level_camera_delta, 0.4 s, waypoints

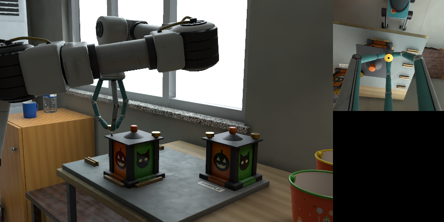R -166 242 1057, 0 100 0, -34 0 94, 20, tips 0 -16 198, 15 9 199, -15 8 199. Base. Camera 1224, 0 18 98, 100 -1 0

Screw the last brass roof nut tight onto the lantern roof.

R499510499500500500485t500511496i483490493m516492494 B500500500
